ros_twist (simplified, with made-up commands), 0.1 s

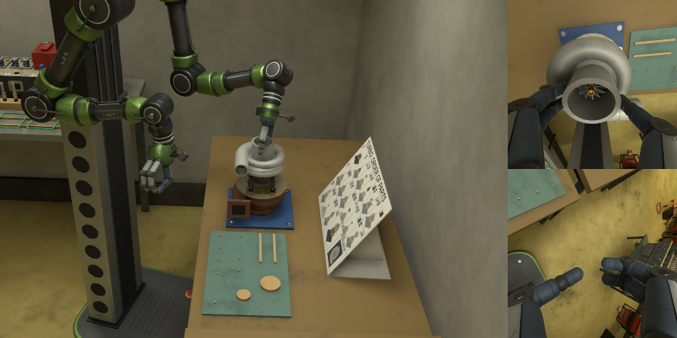R 225 -303 267, 3 -63 -78, -17 -77 62, 23, tips 0 -20 130, 12 20 131, -12 19 131. L 437 85 260, -12 0 -99, 9 -100 -1, 66, tips 0 42 145, 12 -42 146, -12 -42 147. Base. Camera 813 -1507 1184, -21 82 -53, 96 27 4

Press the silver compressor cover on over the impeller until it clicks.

right_twist: {linear: {x: 0.000, y: 0.000, z: 0.000}, angular: {x: 0.00, y: 0.00, z: 0.00}}
right_gripper: {position: 0.023}
right_thumb: {thumb_x: 0.000, thumb_y: 0.000, thumb_z: 0.000}
right_index: {index_x: 0.000, index_y: 0.000, index_z: 0.000}
right_middle: {middle_x: 0.000, middle_y: 0.000, middle_z: 0.000}
left_twist: {linear: {x: -0.003, y: -0.004, z: -0.030}, angular: {x: 0.00, y: 0.00, z: 0.00}}
left_gripper: {position: 0.051}
left_thumb: {thumb_x: 0.000, thumb_y: 0.000, thumb_z: 0.000}
left_index: {index_x: 0.000, index_y: 0.000, index_z: 0.000}
left_middle: {middle_x: 0.000, middle_y: 0.000, middle_z: 0.000}
cmd_vel: {linear: {x: 0.000, y: 0.000}, angular: {z: 0.00}}
